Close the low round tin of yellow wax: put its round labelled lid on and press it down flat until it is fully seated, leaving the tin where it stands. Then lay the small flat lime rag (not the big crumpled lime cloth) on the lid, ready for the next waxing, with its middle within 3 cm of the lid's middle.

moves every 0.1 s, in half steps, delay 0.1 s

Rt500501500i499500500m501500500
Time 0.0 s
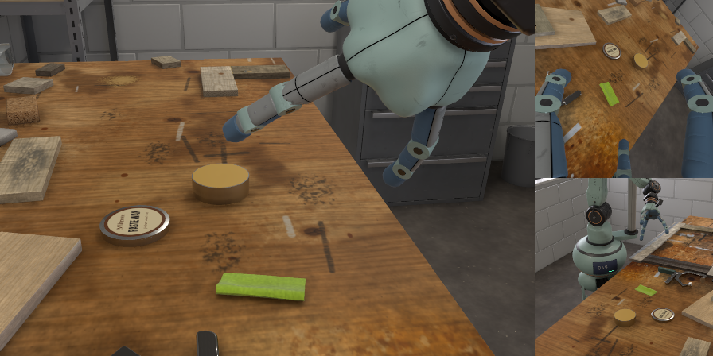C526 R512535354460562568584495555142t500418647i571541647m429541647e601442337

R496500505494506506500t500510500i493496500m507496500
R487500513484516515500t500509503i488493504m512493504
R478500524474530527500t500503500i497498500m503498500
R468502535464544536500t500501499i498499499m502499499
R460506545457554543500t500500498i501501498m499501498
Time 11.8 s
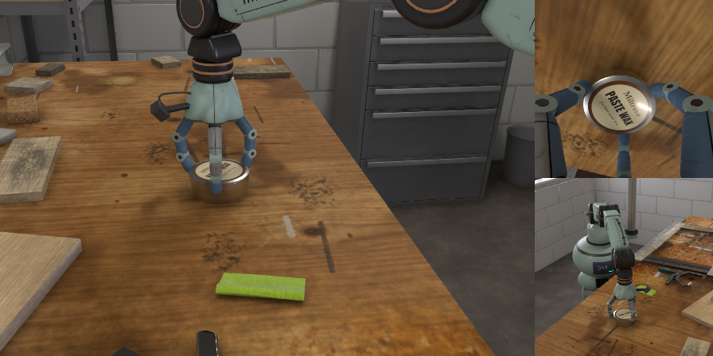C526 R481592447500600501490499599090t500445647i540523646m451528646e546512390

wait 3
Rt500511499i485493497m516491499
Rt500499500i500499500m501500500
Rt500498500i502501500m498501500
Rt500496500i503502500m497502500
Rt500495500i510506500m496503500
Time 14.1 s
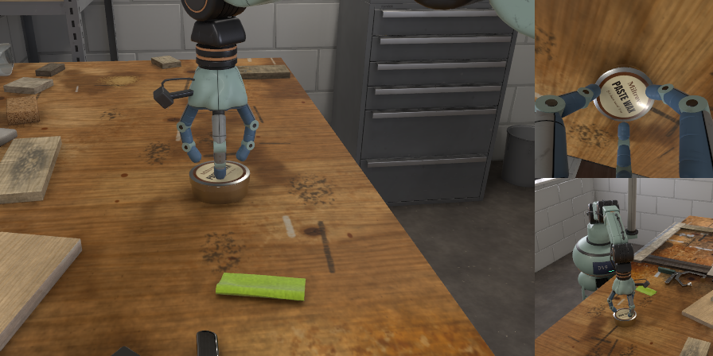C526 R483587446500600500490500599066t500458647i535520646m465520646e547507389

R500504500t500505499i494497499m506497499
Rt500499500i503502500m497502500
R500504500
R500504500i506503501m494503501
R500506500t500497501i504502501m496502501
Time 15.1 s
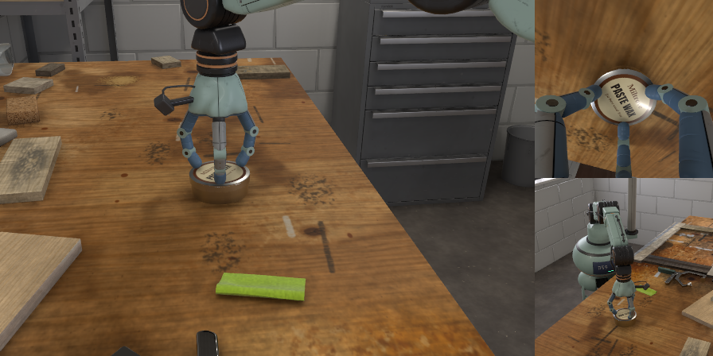C526 R483590446499600501490499599065t500459646i535520646m465520646e547508390

R500548500m499501501
R498552501i502501501m499502502
R498554501t500499501m498502502
Ri502502502
Rt500499502m498502503
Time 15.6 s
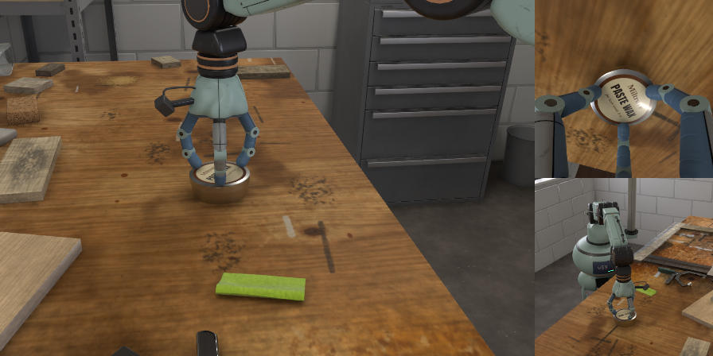C526 R483590446499600501490499599066t500459646i535520645m465520645e546509390

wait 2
R498522501i503502502
R501494497t500498502i503502503
R504478481502498506500m497502503
R511468459505494518500t500504500i497498501m503498501
R520466436508492526500t500510498i488493497m512493497
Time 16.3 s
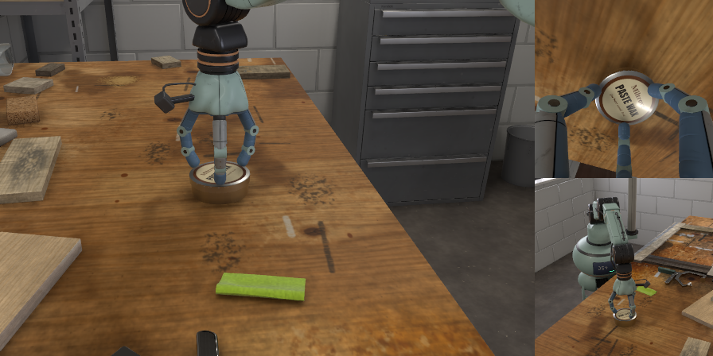C526 R483587443496600501489499599071t500457648i538522648m462522648e548503388

R524474424508490531500t500505499i495497498m505497498
R526484420507490532500m501499499
R528490419507490532500i502501500
R530494418508488533500
R526496420508488533500
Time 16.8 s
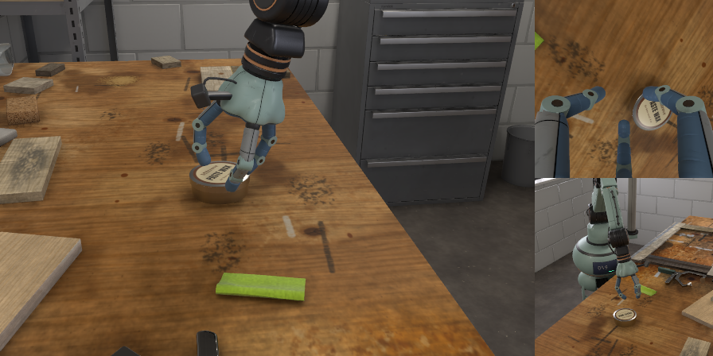C526 R489581423466594507481486597057t500464647i532519646m468518647e562471375

R522500435506492527500
R518502447504494521500
R512502453505494518500
R511502452505492518500
R513504451504492521500
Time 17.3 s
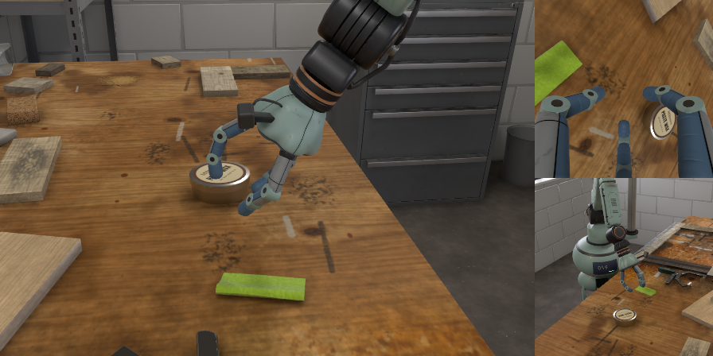C526 R494580406446584510479476595057t500463647i532519646m468518647e570460366

R513504455504494521500
R513506451507494522500
R516512437509492528500
R515518432508490531500
R511522445508492526500
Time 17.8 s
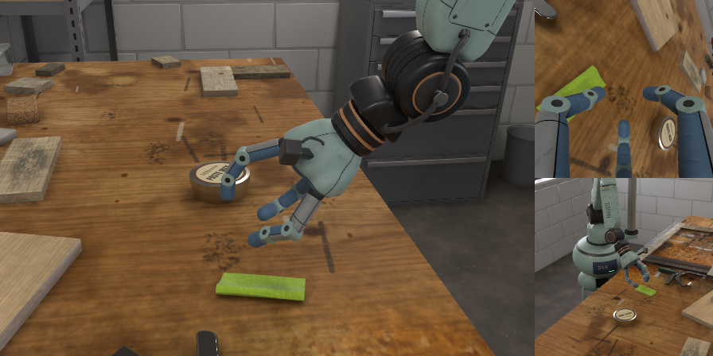C526 R498582390428569509479466592057t500463647i532519646m468518647e571458364

R504524459506494520500
R498524475505496511500
R497520488
R497510495499500503500
hold
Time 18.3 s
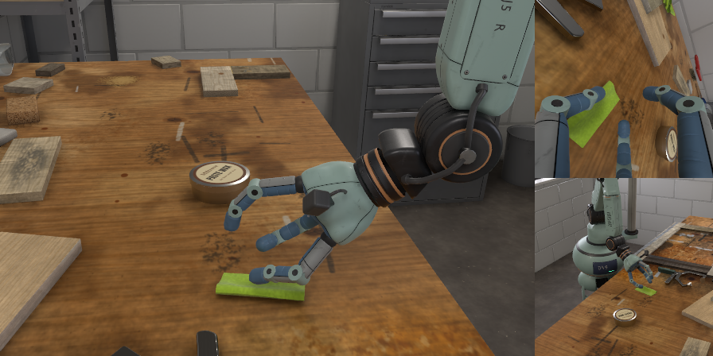C526 R499587382420560509480460589057t500463647i532519646m468518647e564464367

R500502500500500500500
hold
hold
R499512498
R501522497
R501528497
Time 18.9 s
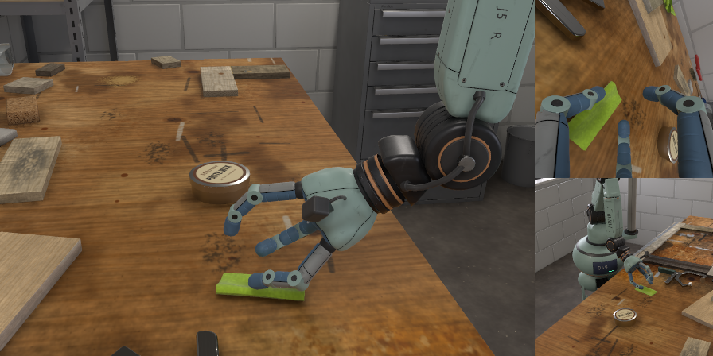C526 R498589382420559509480460589057t500463647i532519646m468518647e562466367

R499526498
R500522500
R502518499t500505500i496498500m504497500
R502512499
R502506499t500505500i496498500m505497500
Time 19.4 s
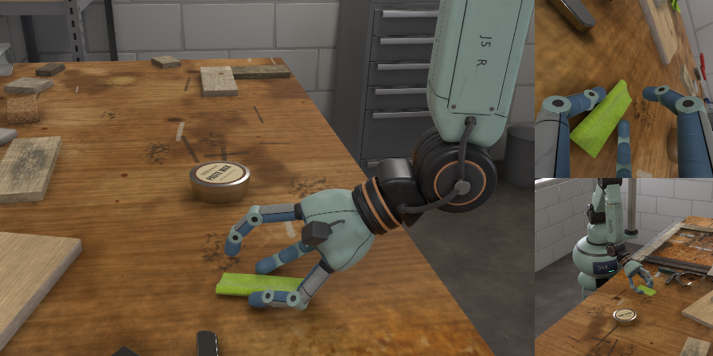C526 R498595382420559509480460589053t500466647i530518646m470517647e558471370

R503506501t500505500i496497500m505498500
Rt500505500m505498500
R503506501t500505500i496498500m505497500
Rt500505500i496498500m504497500
R503504501t500504500i496498500m504497500
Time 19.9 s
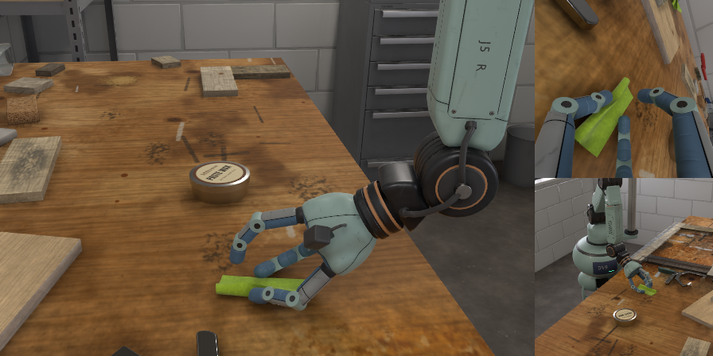C526 R499596382420559509480460589038t500475646i525514646m477514647e557472371

R503504501t500504500i496498500m504497500
R503504501t500504500i496498500m504497500
R502506499t500504500i496498500m504497500
Rt500504500i496497500m504497500
R501504502t500503501i496497500m504496500
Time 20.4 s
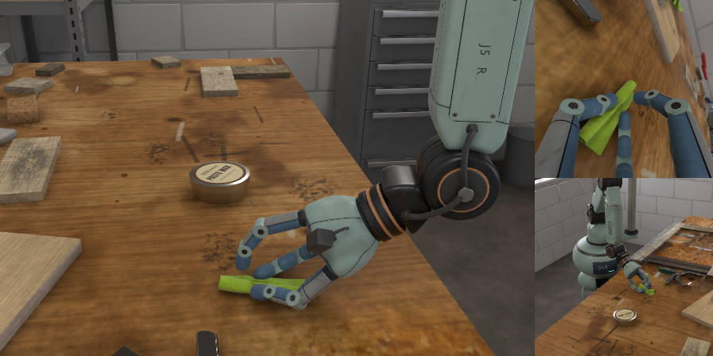C526 R500597381420559509480460589024t500482646i519511646m484511647e557473372

R501506502t500503501i496497500m504496500
Rt500503501i496498500m504496500
R502506499t500503501i496498500m504496500
Rt500504501i496498500m504496500
R501506502t500504501i496498500m504496500
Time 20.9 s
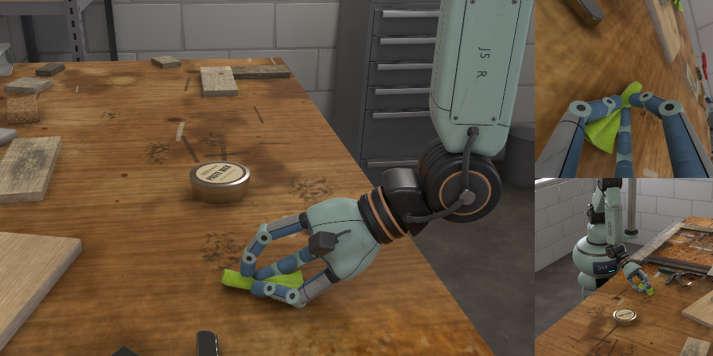C526 R500598381420559509480460589010t500490646i514508647m490507647e556474372

R501506502t500504500i496497500m505496499
Rt500505500i496497500m505495499
Rt500505500i496497500m504496499
Rt500500499i495497500m501496499
Rt500499499i495497500m501496498
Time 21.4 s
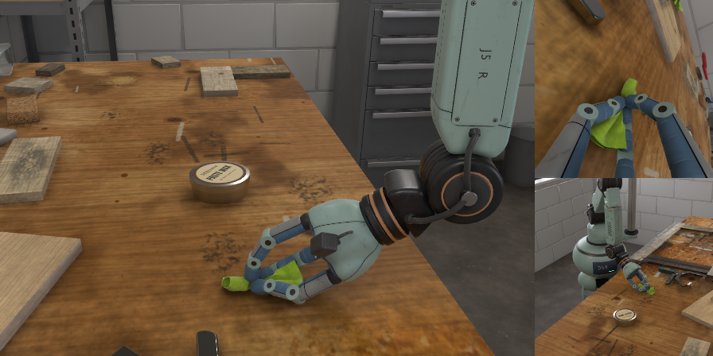C526 R501598381420559509480460589002t500494648i509505647m492508649e556474373

Ri494497499
Ri493497499
Rt500501500i496498498m504495498
Rt500513493i482490487m518487488
Rt500523485i471484474m530480475
Rt500528479i465480465m536477465
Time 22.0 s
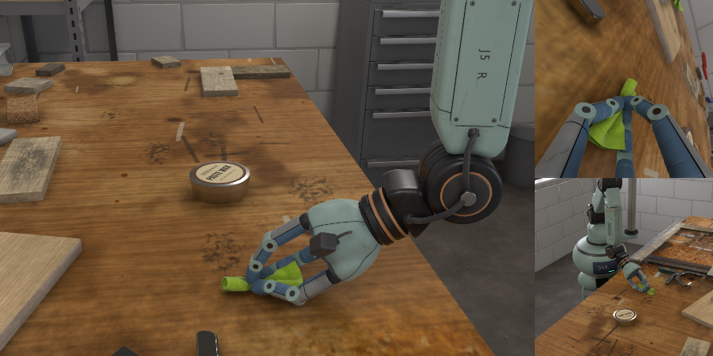C526 R500598382420559509480460589000t500493647i505503648m492507648e556474373

R500504500
R500498500m530476468
R499484503m527477470
R498466508t500524484i467484471m523479476
R495448518t500518489i473488479m517483484
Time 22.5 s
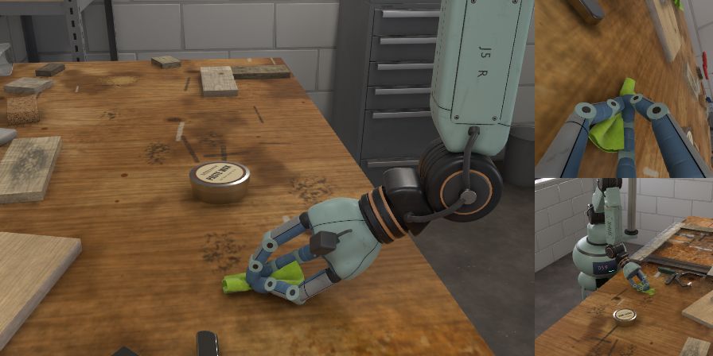C526 R500596382420559509480460589000t500494646i507500647m501506644e559471371

R492438532t500513493i479492486m510487490
R487438552499500503500t500515491i477491484m513486488
R484444566t500519489i473489480m517484485
R480454578t500521486i470486476m520481480
R479464584501502502500t500524484i468485472m523480477
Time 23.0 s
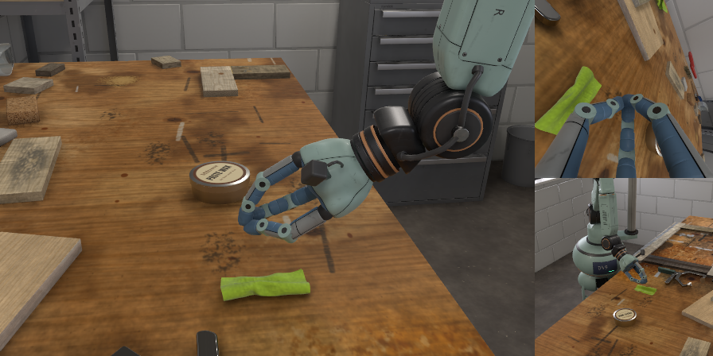C526 R498582393419558509481460589000t500493646i507500648m500507645e568462369

R479476584502502503500t500526481i465483467m525478473
R478482586501500504500t500526481i464483466m525478472
R476490588t500520486i470487475m519482480
R478496589t500514491i477492483m511486488
R478504589501502502500t500507495i485497490m503491494
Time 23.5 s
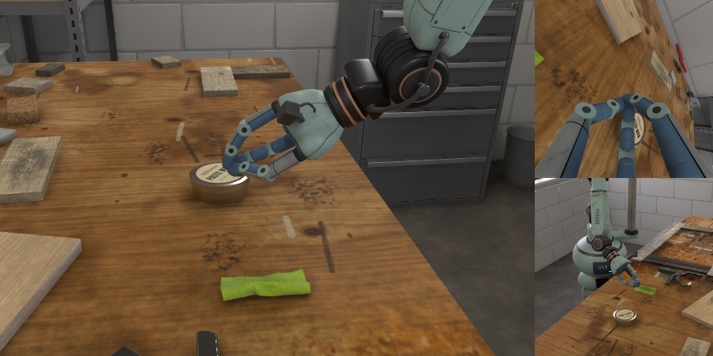C526 R491575416418556509482459589000t500494646i508500647m501506644e571465376

R478512586501502504500t500501499i493502497m495495500
R477520585t500500499i494502498m495495500
R481528580
R483536562501502502500i495500497m499497499
R489538541
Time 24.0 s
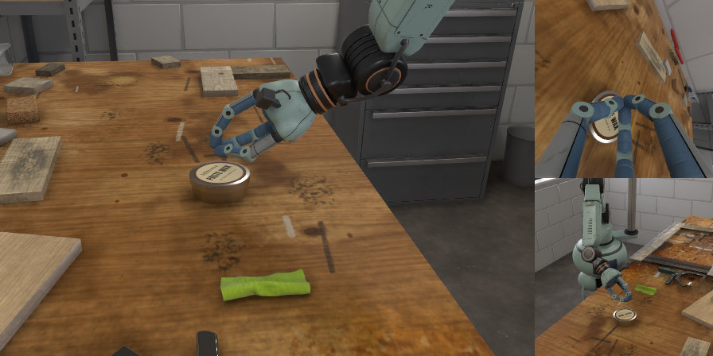C526 R485580440417555509483459590000t500491646i507503647m494504645e568477389

R494534523t500497500i500502500m494502501
R499524510t500500501i499502500m497500501
R499512503m498500501
Rt500501500i499500500m500500501
Rt500503500i499499500m501500501
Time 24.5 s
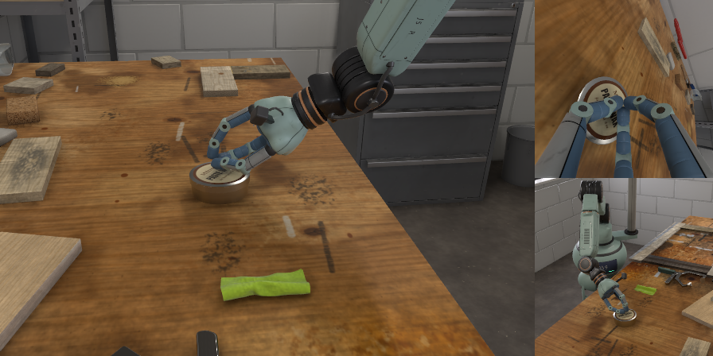C526 R483587446417554510484458589003t500491646i506505647m490505646e566485394

Rt500503500i498498500m502500501
R501496494t500490500i510505500m493505500
R505486478t500480500i521511500m482510500
R512478456501498497500t500476500i526514500m477513500
R520474432500498493500t500479500
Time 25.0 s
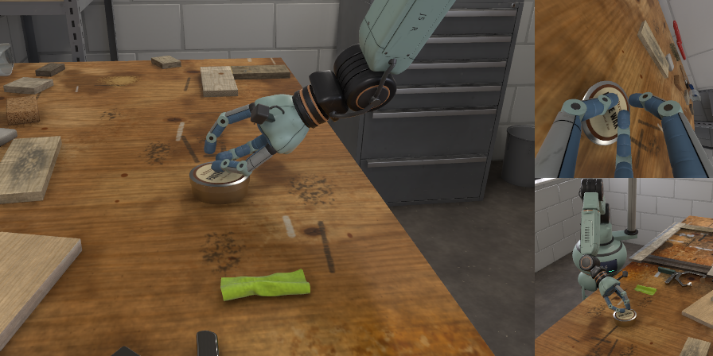C526 R484585443417554511484458589027t500479647i518511647m481511647e566483392

R525474414499498491500
R525482407498498494500t500495500i503502499m497502500
R525488404499498496500
R525494404
R527498403
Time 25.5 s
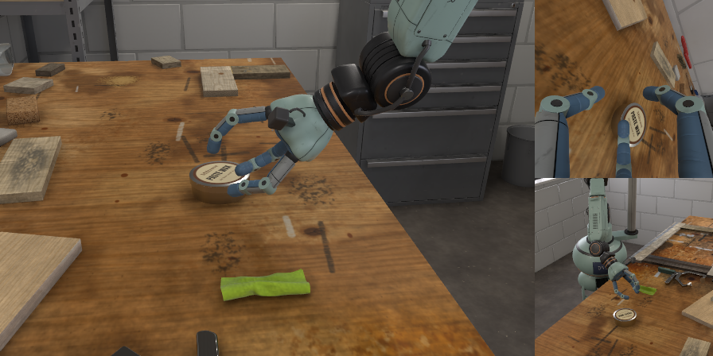C526 R491580419420559510481459589058t500463647i532519647m468518647e569469380

R526502401
R522506404
R521512405
R517516410
R511522426
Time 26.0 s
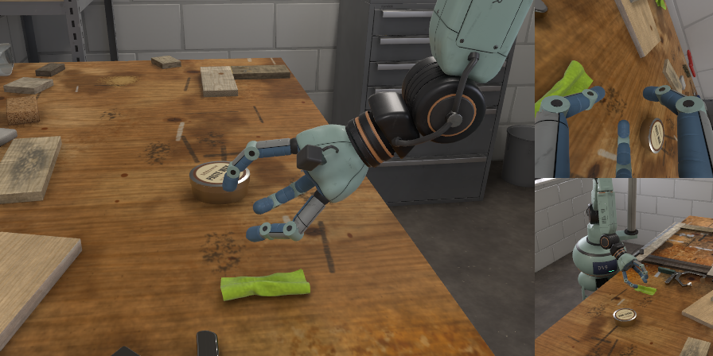C526 R498581392420559509480459589058t500463647i532519647m468518647e569462369

R503526447
R499526469
R496520486
R497510495
hold
